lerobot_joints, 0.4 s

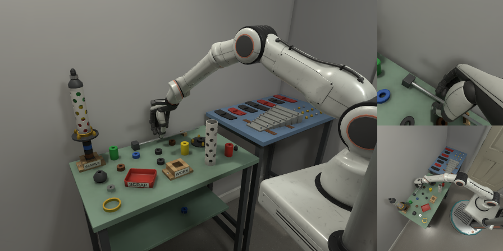R joints -18 62 64 -6 18 5, 840 280 781, 0 8 -100, 98 20 1, 28, tips 22 39 176, 30 87 177, 6 90 177, -17 91 173, -40 93 155. Torso joints 526. Base. Camera -230 553 1330, 84 -34 -42, -38 -93 0
{"j1.pos": -18.0, "j2.pos": 61.8, "j3.pos": 64.3, "j4.pos": -6.4, "j5.pos": 18.3, "j6.pos": 5.1, "grip.pos": 20, "thumb_x.pos": 21.7, "thumb_y.pos": 39.3, "thumb_z.pos": 175.8, "index_x.pos": 29.8, "index_y.pos": 87.1, "index_z.pos": 177.1, "middle_x.pos": 6.0, "middle_y.pos": 89.8, "middle_z.pos": 177.3, "ring_x.pos": -17.4, "ring_y.pos": 90.6, "ring_z.pos": 172.8, "little_x.pos": -39.5, "little_y.pos": 93.3, "little_z.pos": 154.9, "t1.pos": 525.6, "forward.pos": 0.0, "left.pos": 0.0, "turn_left.pos": 0.0}

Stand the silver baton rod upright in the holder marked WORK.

{"j1.pos": -17.9, "j2.pos": 61.8, "j3.pos": 64.2, "j4.pos": -6.3, "j5.pos": 18.3, "j6.pos": 5.1, "grip.pos": 13, "thumb_x.pos": 22.1, "thumb_y.pos": 50.8, "thumb_z.pos": 174.4, "index_x.pos": 29.8, "index_y.pos": 83.7, "index_z.pos": 176.7, "middle_x.pos": 6.0, "middle_y.pos": 86.5, "middle_z.pos": 177.3, "ring_x.pos": -17.4, "ring_y.pos": 90.4, "ring_z.pos": 172.8, "little_x.pos": -39.4, "little_y.pos": 93.0, "little_z.pos": 154.8, "t1.pos": 525.6, "forward.pos": 0.0, "left.pos": 0.1, "turn_left.pos": 0.0}
